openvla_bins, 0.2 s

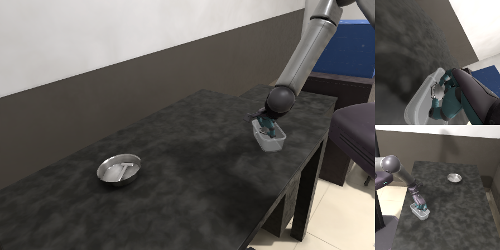R 306 27 918, 32 76 57, -21 -53 82, 22, tips 17 21 107, 17 72 108, 7 45 63, -10 43 56, -22 42 51. Camera 537, -9 -87 -48

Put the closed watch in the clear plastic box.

129 142 136 128 127 127 19 128 128 128 128 128 128 128 128 128 128 128 128 128 128 128
